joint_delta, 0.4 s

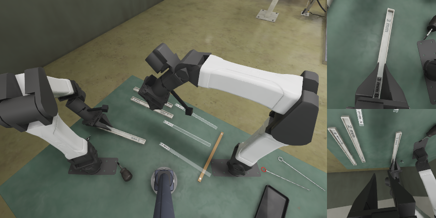R joints 58 2 94 48 80 -13, 247 42 986, 16 60 -79, -97 26 0, 32. L joints -20 4 134 63 67 46, 226 259 833, -17 -47 -86, -94 34 0, 14. Camera -88 1 1435, 58 1 -82, 1 -100 0

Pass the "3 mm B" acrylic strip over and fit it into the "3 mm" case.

L503503507491496500490
